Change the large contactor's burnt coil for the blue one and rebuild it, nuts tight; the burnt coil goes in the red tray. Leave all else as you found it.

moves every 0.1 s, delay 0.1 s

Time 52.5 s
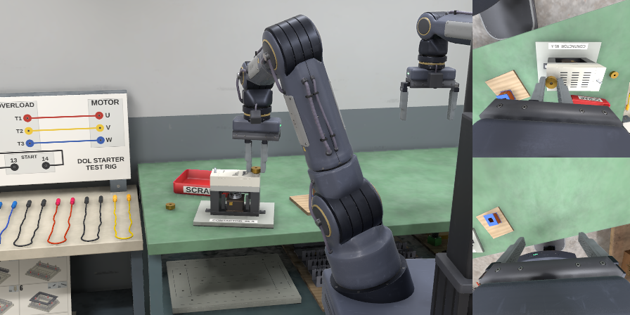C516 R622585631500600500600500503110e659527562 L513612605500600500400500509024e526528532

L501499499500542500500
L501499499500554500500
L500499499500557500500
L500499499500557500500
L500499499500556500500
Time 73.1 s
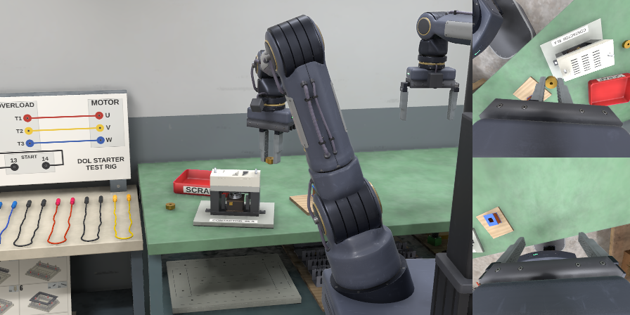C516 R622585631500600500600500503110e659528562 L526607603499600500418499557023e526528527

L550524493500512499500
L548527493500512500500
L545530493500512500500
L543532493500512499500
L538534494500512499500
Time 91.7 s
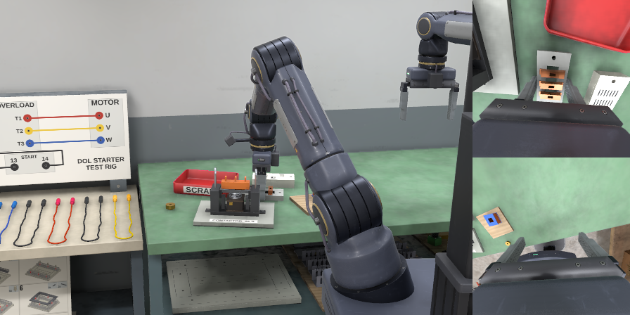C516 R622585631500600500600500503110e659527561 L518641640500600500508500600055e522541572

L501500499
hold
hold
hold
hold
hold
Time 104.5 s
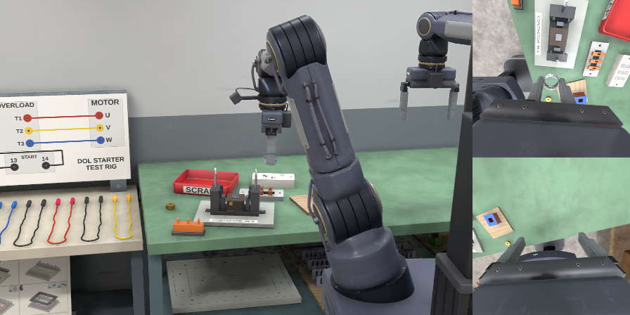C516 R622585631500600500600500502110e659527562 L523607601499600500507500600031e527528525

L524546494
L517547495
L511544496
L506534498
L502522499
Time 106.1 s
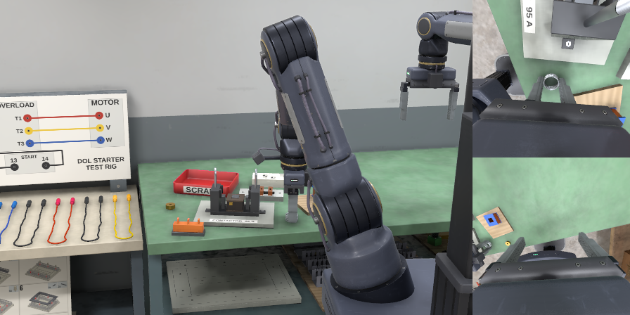C516 R622585631500600500600500502110e659527562 L535641598500600500507500600031e525529541

hold
hold
hold
L501492499
L500482499500500500517
L498466500
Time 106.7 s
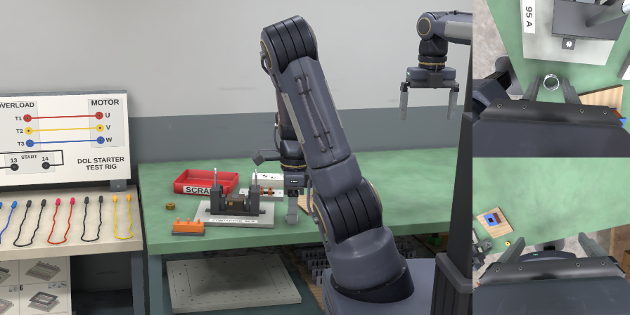C516 R622585631500600500600500503110e659527562 L535639598500600500507500600045e525529539

L495454501
L487448503
L479447504
L470450506
L464456508
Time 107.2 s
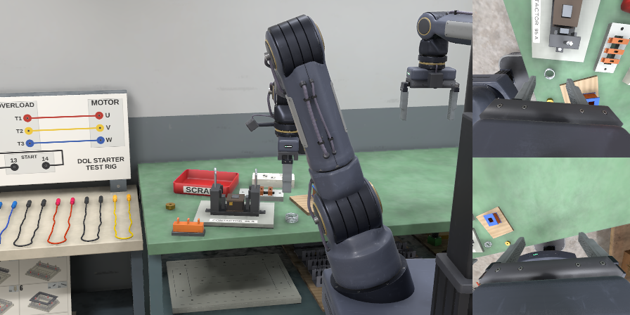C516 R622585631500600500600500503110e659527562 L530617599500600501507499600062e527528527

L459469509
L456483509
L460504508
L466522507
L477539504
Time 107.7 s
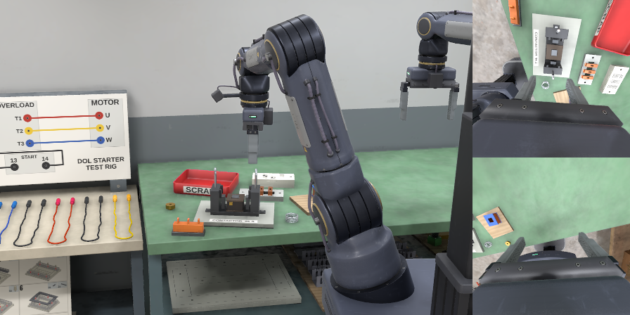C516 R622585631500600500600500502110e659527562 L509605604500600500507500600062e526528530

L486546502
L494539500
L498526500
L500511499
L501503499
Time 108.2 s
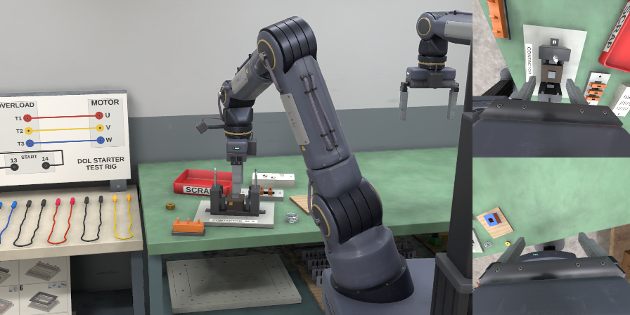C516 R622585631500600500600500503110e659527562 L502624606500600500507500600062e524529540

hold
hold
L501509500
L501519500
L501523499
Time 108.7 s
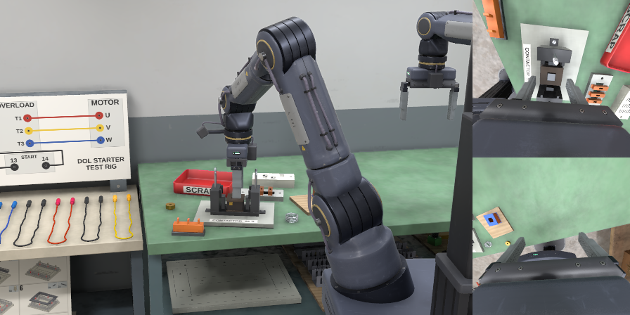C516 R622585631500600500600500503110e659527562 L502628606500600500507500600062e524529541

L501519499
L500511499
hold
hold
L501498499500500500482
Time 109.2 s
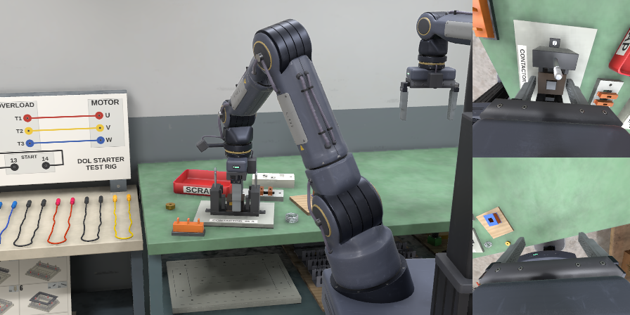C516 R622585631500600500600500503110e659527562 L501635606500600500507500600062e522531545

hold
hold
hold
hold
hold
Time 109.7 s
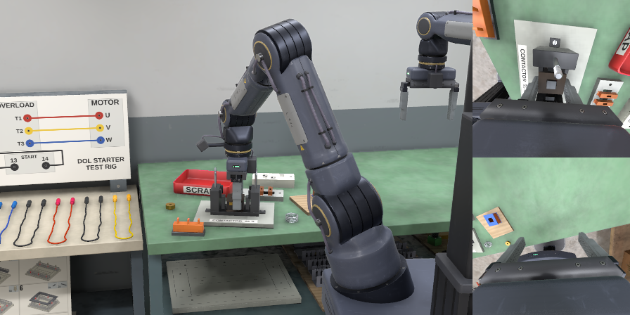C516 R622585631500600500600500503110e659527562 L502634606500600500507500600048e522531545

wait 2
L501492499
L501483499
L501467500
L500453500
L499446504
L497447510
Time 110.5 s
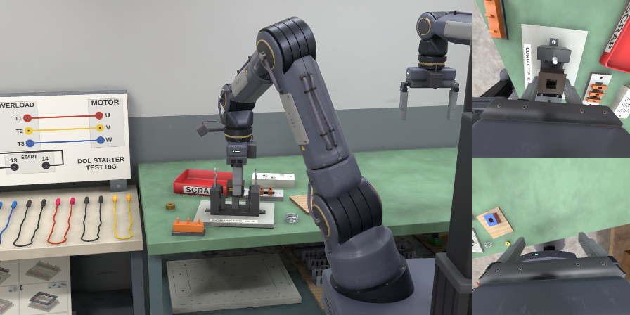C516 R622585631500600500600500502110e659527562 L501622606500600500507500600048e524529539

L492457521
L488468533
L484483544e489512542
L482496550e487517549
L479507552
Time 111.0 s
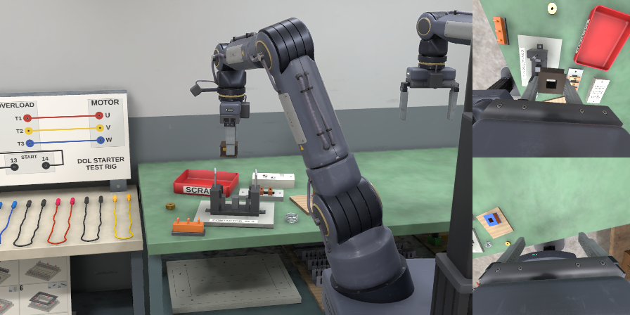C516 R622585631500600500600500502110e659528562 L496603622500600500508500600048e521533552

L481514551
L482521547
L483527546
L485532540
L487534533
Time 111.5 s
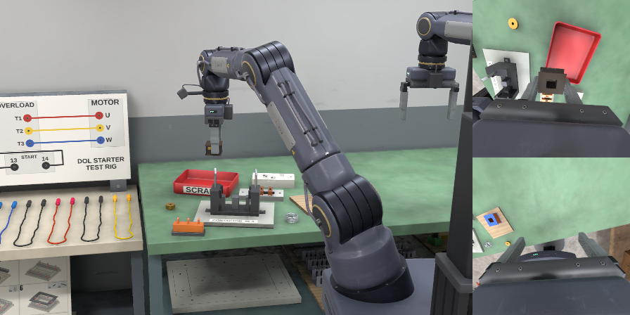C516 R622585631500600500600500502110e659527561 L486612646500600499508501600048e517546574

L491529521
L496521510
L499510502
hold
hold
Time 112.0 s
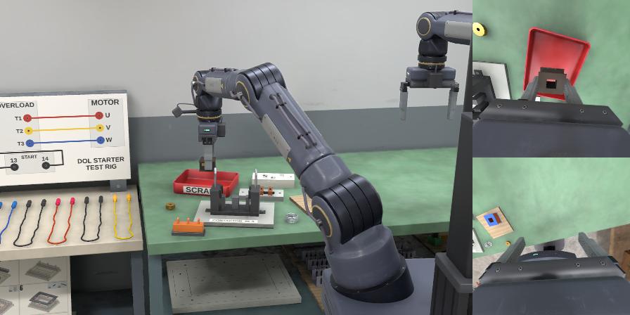C516 R622585631500600500600500503110e659527561 L482625656500600500507500600048e514557585

L501498499
L501500499
L502507500
L502515500
L501524500
L501528499
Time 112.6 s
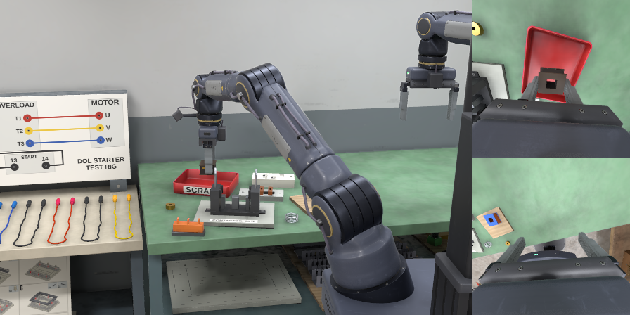C516 R622585631500600500600500502110e659527561 L482630657500600500507500600048e514558586

L501523499
L501514499500499500510
L501505499
L501501499500500500500
hold
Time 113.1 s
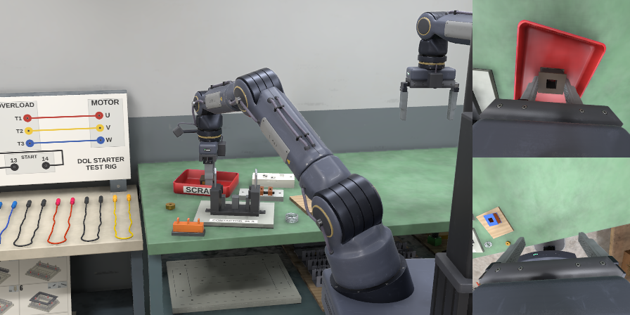C516 R622585631500600500600500503110e659527561 L482639657500600500507500600048e513560587

hold
hold
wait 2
L501492499
L501484499500500500504
L501474499
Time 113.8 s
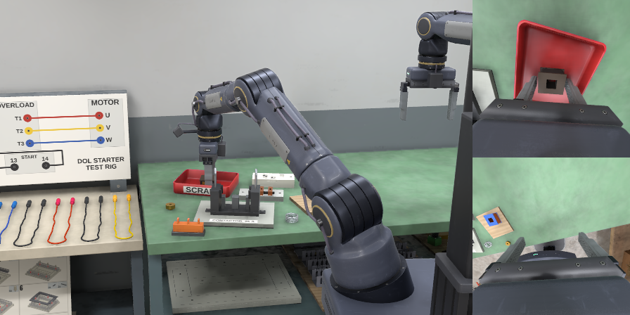C516 R622585631500600500600500503110e659527561 L482638657500600500507500600058e513560587

L503467499
L514468495500498500500
L528474490500496500500
L542481486500495500500
L549487484500496500500e515472478
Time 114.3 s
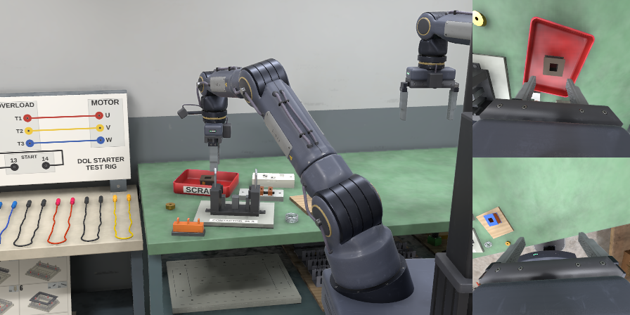C516 R622585631500600500600500503110e659527561 L488624655500600500504500600062e517553583

L553492482500497500500e514475478
L553495482500497500500
L555497482500497500500
L554499482500497500500
L555501481500497500500
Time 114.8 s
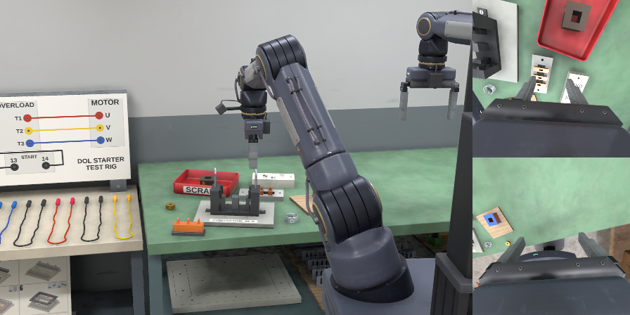C516 R622585631500600500600500502110e659527561 L517621646500600500497500600062e526538570

L555502481500497500500
L553502482500497500500
L554504482500497499500
L551505483500496499500
L547506485500496500500
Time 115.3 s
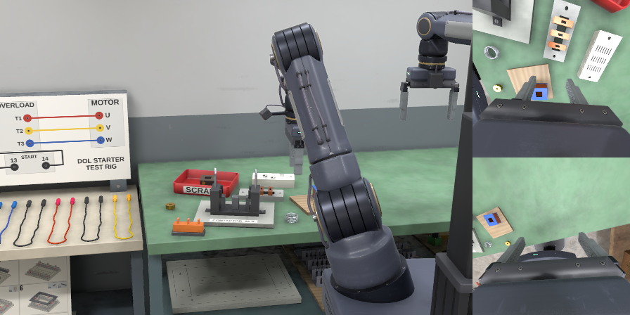C516 R622585631500600500600500502110e659527561 L543622637500600500492500600062e532533565

L536505488499497500500
L524505492500497499500
L510503496500498499500
L503501498500499500500
L500499499
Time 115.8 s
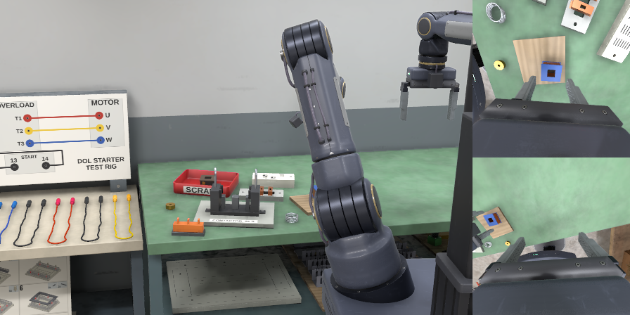C516 R622585631500600500600500503110e659527561 L559625632500600500486500599062e536532565

hold
hold
hold
L500506499
L501513499500499500500
L501521499
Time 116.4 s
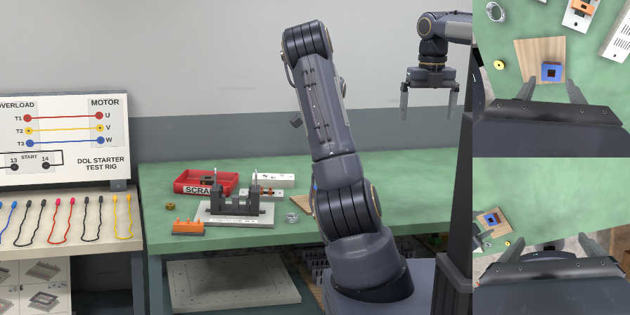C516 R622585631500600500600500502110e659527561 L559626632500600500486500599062e537532566

L500525499
L500522499
L500514499
L500507499e497503505
hold
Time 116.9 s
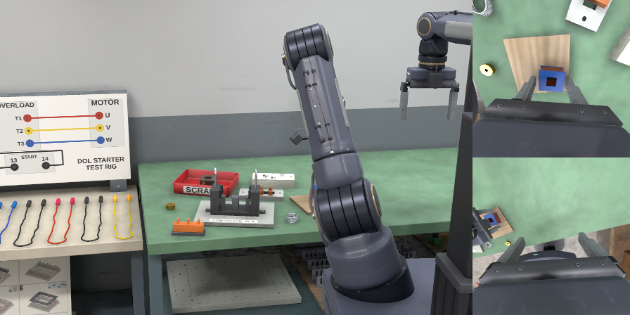C516 R622585631500600500600500502110e659527561 L559637632500600500485500599062e538534571

hold
L501499499500500500482
hold
hold
L500499499
hold
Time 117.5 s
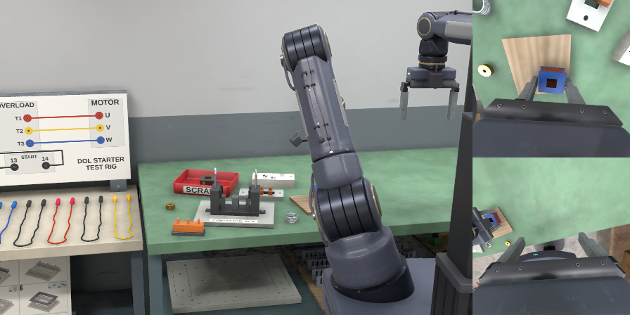C516 R622585631500600500600500502110e659527561 L559637632500600500485500599048e537535571

hold
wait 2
L499491499
L496481497500502500500
L488467493501503500500
L478458489500504500500
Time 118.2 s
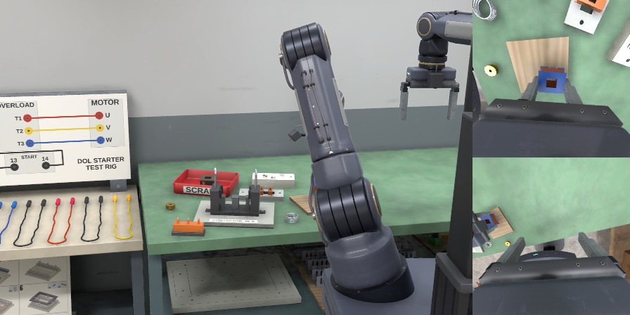C516 R622585631500600500600500503110e659527561 L558632632500600500487500599047e536534569

L469455485500504500500
L464457483500504500500
L460462481500503500500
L457464479499503500500
L455469478499504500500
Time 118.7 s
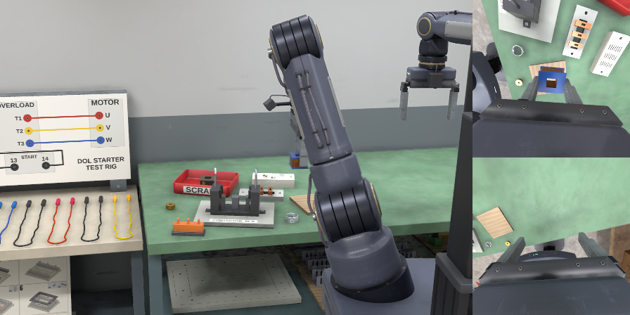C516 R622585631500600500600500503110e659527561 L538609622501600500494500600047e528529547

L454474478500504501500
L451481477500504501500
L450488476500504500500
L451501477500504500500
L459514479500504501500
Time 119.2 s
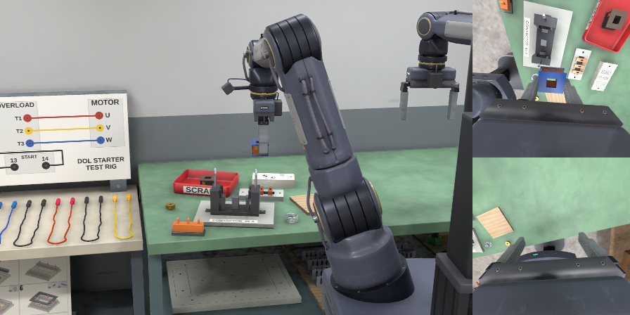C516 R622585631500600500600500503110e659527562 L514601612501600501501499600047e526528536

L469530484499504501500
L478539489500504501500
L489535494500503500500
L496524497
L500511499
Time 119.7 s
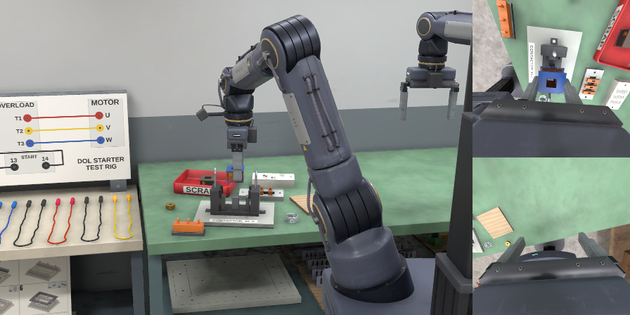C516 R622585631500600500600500502110e659527562 L502618606501600500507500600047e525528537

hold
hold
hold
L501506499
L501513499
L501516499
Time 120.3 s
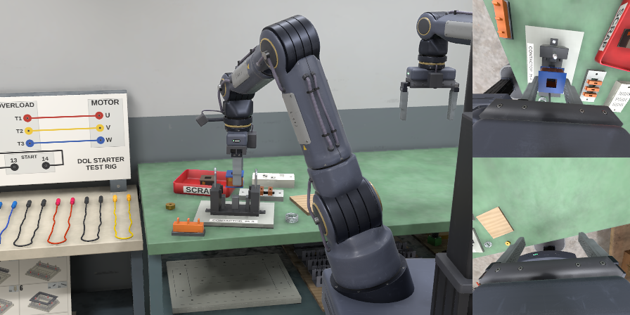C516 R622585631500600500600500503110e659527562 L502620606500600500507500600047e525528538

L501514499
L501512499
L501512499
L501515499
L501518499
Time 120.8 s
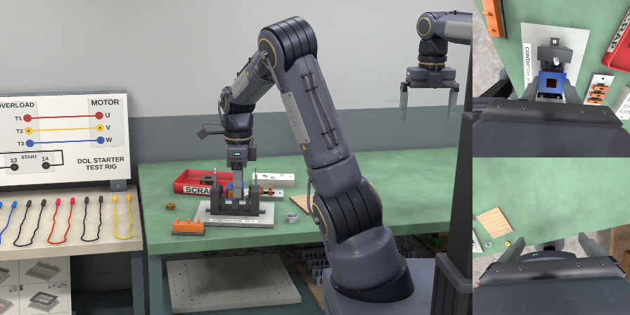C516 R622585631500600500600500502110e659527562 L502627606500600500507500600048e524529542

L501515499
L500511499
hold
L500501499
hold
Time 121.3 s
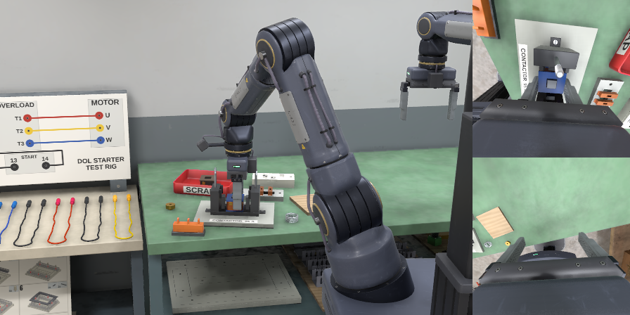C516 R622585631500600500600500502110e659527562 L502634606500600500507500600047e524530546

hold
L500499499
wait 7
L500499499500500500515
hold
hold
hold
hold
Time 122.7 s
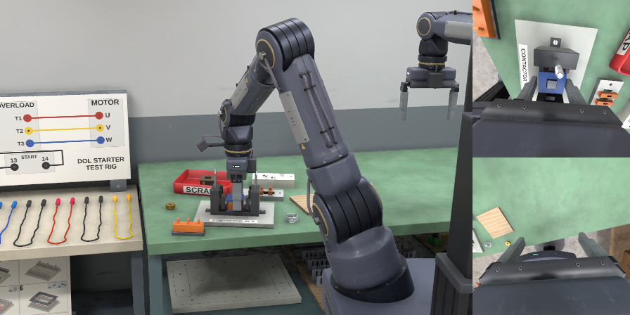C516 R622585631500600500600500503110e659527562 L502634606500600500507500600062e524530546

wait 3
L501494499
L501487500
L501472500
L501460499500500500483
L501451499
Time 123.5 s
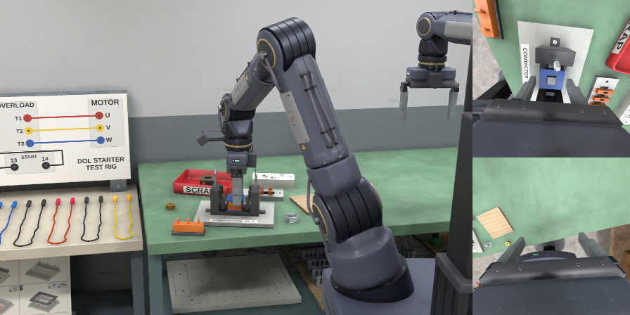C516 R622585631500600500600500503110e659527562 L502627606500600500507500600062e525529540

L503450499
L513457496
L525467493
L537481491
L544494490
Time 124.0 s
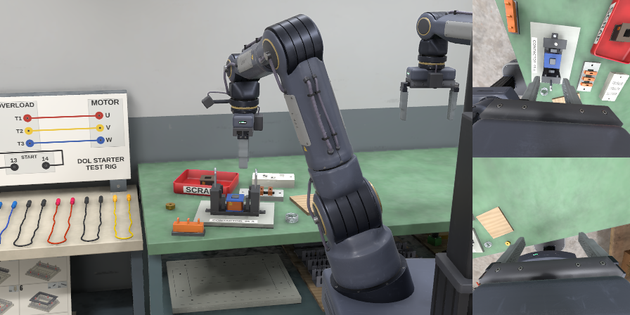C516 R622585631500600500600500502110e659527562 L509605604500600500507500600045e526528529

L546510489
L543523489
L537535490
L529542492
L520544495
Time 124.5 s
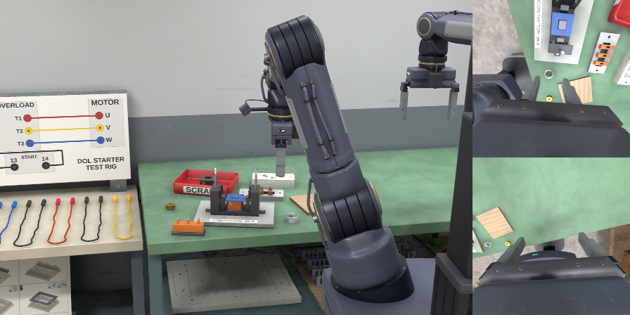C516 R622585631500600500600500503110e659527562 L529614600500600500507500600045e526528526

L513543496
L506534497
L503522498
L501509499
hold
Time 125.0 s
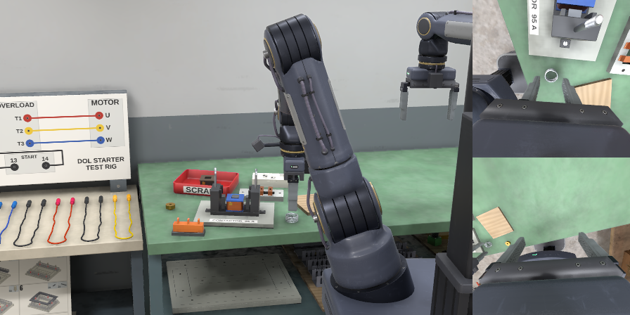C516 R622585631500600500600500503110e659527562 L535634598500600500507500600045e526528536

hold
L500499500
L500501500
L501507499
L501513499
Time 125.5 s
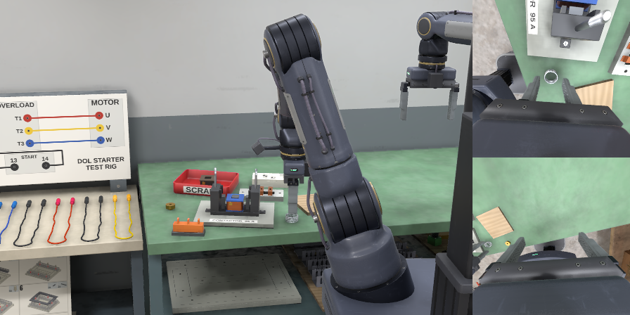C516 R622585631500600500600500503110e659527562 L535634598500600500507500600045e526528536

L501516499
L500514498
L500508498
hold
hold
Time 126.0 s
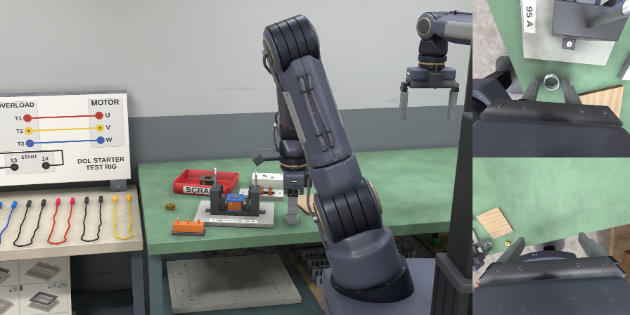C516 R622585631500600500600500503110e659527562 L535641598500600500507500600045e526528542

L501499499500501500483
hold
hold
hold
hold
hold
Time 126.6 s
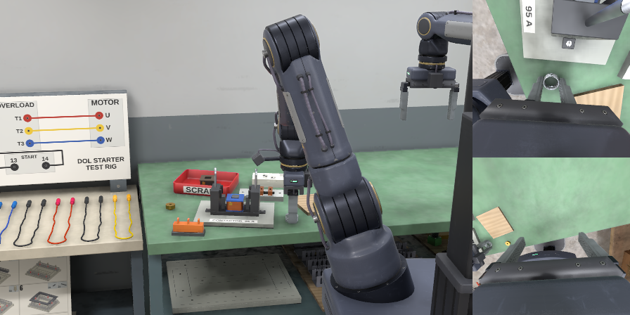C516 R622585631500600500600500503110e659527562 L535641598500600500508500600031e526528542

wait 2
L500492500
L500483500
L498468500
L496456500
L491447501
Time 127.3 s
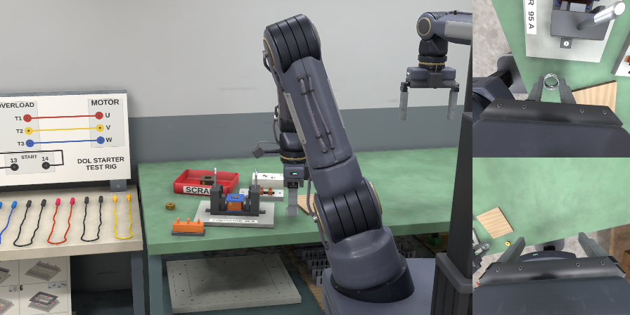C516 R622585631500600500600500503110e659527562 L534631598500600500508500600031e526528533

L485447503
L476450505
L467455507
L458466509
L453478510500500501500
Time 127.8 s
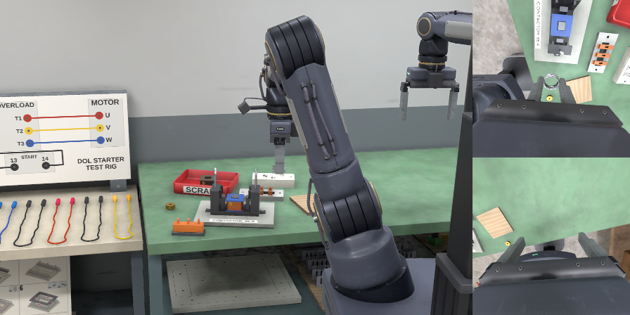C516 R622585631500600500600500503110e659527562 L525608600501600500508500600031e526528525

L453496510
L459513508
L470528506
L482536503
L492533501
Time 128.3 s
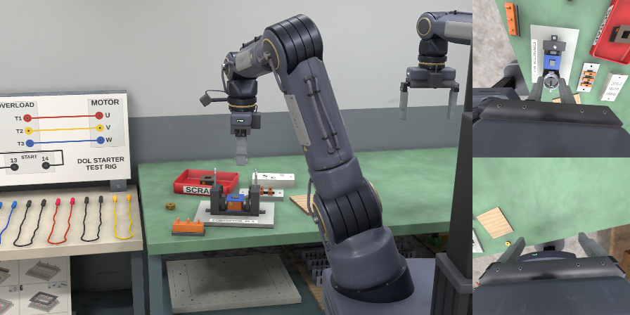C516 R622585631500600500600500502110e659527562 L502611606500600500508500600031e525528536

L498524500
L501511499
hold
L501499499
hold
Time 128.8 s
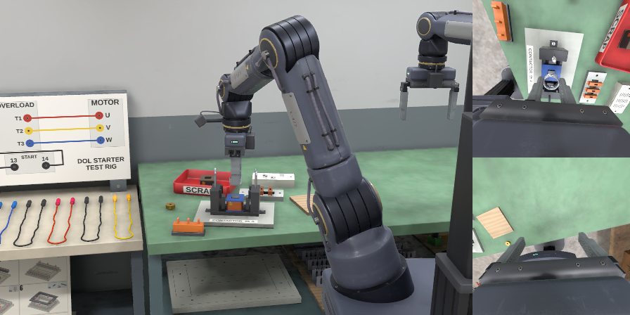C516 R622585631500600500600500503110e659527562 L501619606500600500508500600031e525529539

L501501499
L501507499
L501514499
L501516499
L501514499
